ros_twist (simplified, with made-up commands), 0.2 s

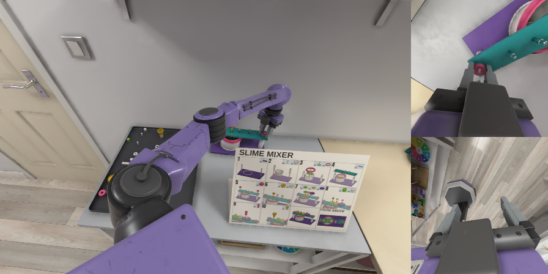R 347 -377 304, 0 0 -100, 0 -100 0, 94. L 647 427 117, 0 0 -100, -12 99 0, 27. Base. Head 58 46. Camera 93 68 712, 37 59 -72, 85 -53 0

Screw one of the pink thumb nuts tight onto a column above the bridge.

right_twist: {linear: {x: 0.000, y: 0.000, z: 0.000}, angular: {x: 0.00, y: 0.00, z: 0.00}}
right_gripper: {position: 0.094}
left_twist: {linear: {x: 0.000, y: 0.000, z: 0.000}, angular: {x: -0.03, y: 0.02, z: -0.42}}
left_gripper: {position: 0.016}
cmd_vel: {linear: {x: 0.000, y: 0.000}, angular: {z: 0.00}}
head: {pan: 0.00, tilt: 0.00}
